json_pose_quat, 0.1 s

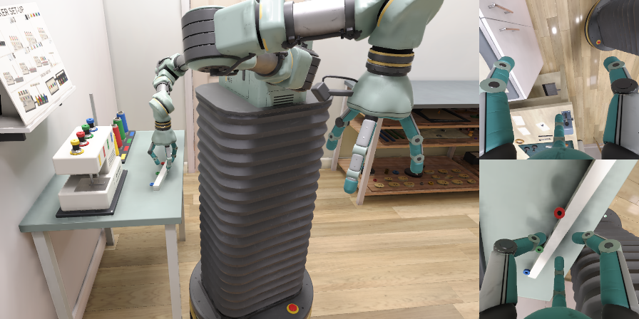R 271 -277 50, 0 -1 -100, -86 50 -1, 48, tips 0 -32 146, 28 16 146, -27 16 146. L 163 587 445, 0 0 -100, 0 -100 0, 142, tips 0 82 147, 71 -41 147, -71 -41 147. Base. Camera 577 925 698, -42 -78 -46, -89 46 3
{"right": {"position": [0.271, -0.277, 0.050], "rotation": [0.000, 0.498, -0.867, 0.004], "gripper": 0.048, "thumb": [0.000, -0.032, 0.146], "index": [0.028, 0.016, 0.146], "middle": [-0.027, 0.016, 0.146]}, "left": {"position": [0.163, 0.587, 0.445], "rotation": [0.001, 1.000, 0.000, -0.001], "gripper": 0.142, "thumb": [0.000, 0.082, 0.147], "index": [0.071, -0.041, 0.147], "middle": [-0.071, -0.041, 0.147]}, "base": [0.000, 0.000, 0.000]}

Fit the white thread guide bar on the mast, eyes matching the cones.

{"right": {"position": [0.270, -0.277, 0.048], "rotation": [0.000, 0.498, -0.867, 0.003]}, "left": {"rotation": [0.000, 1.000, 0.000, -0.001]}}
